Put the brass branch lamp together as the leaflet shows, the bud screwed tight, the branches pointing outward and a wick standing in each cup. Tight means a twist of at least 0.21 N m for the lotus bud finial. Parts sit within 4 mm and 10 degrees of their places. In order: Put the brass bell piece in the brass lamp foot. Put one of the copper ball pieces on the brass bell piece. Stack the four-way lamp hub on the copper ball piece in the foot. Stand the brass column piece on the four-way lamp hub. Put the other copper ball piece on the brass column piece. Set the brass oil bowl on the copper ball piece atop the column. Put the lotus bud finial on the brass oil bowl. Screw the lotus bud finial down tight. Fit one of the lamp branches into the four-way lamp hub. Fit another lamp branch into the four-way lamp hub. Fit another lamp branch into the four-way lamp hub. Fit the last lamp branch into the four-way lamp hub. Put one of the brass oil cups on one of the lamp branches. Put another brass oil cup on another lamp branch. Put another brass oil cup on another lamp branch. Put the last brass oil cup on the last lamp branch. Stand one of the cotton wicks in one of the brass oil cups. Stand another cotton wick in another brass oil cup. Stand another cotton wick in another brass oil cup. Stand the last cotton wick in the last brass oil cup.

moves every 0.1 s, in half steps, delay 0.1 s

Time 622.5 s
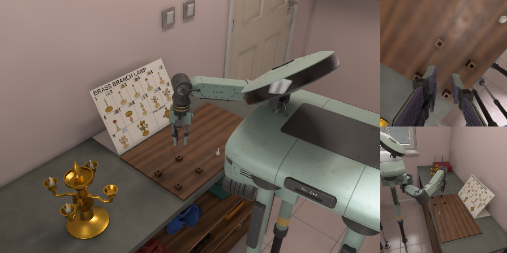C536 R495734547499600499599501488022e587693548

R612536562502500499500e595514430
R607538559e582532439
R598544554e568524440
R581544547502498499500e550504445
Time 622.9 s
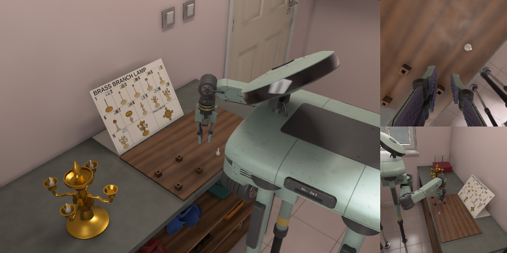C536 R519743560499600499599501488022e606698534

R557540530e532506463
R529532515
R511520507
hold
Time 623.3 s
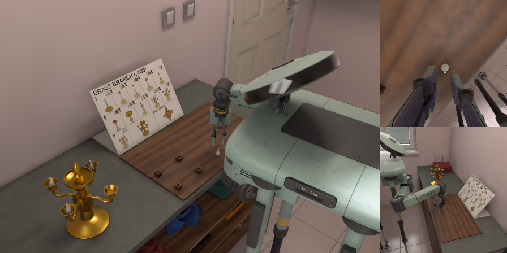C536 R529751566499600499599501489022e612700529

R500500500
hold
R500502500
R500510500
R498522501
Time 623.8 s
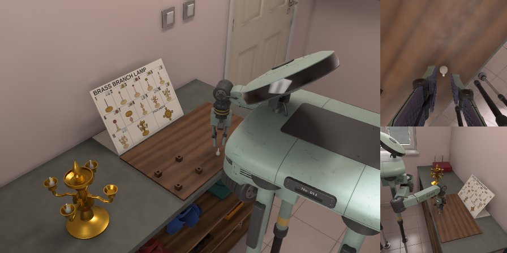C536 R530751566499600500599500489022e612701529

R498532501
R498538501
R500534500
R500524500
